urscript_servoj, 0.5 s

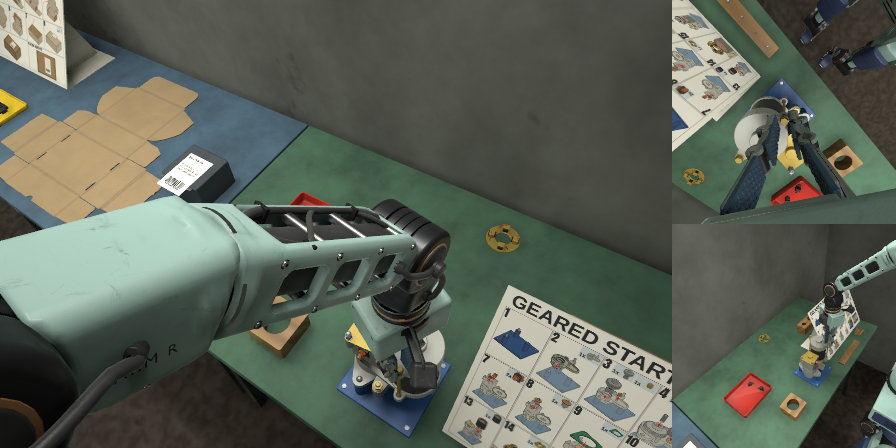R joints -13 8 -18 127 3 47 109, 380 -31 1072, -1 0 -100, -89 46 1, 16. Torso joints 442. Base. Camera 163 -159 1719, 45 42 -79, 58 -81 -10
servoj([-0.2195, 0.1309, -0.3223, 2.2138, 0.0504, 0.8132, 1.9092])
rq_move(225)
set_torso([0.442])
set_base([0.000, 0.000, 0.0000])

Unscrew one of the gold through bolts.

servoj([-0.2539, 0.1333, -0.3639, 2.2133, 0.0665, 0.8152, 2.3526])
rq_move(243)
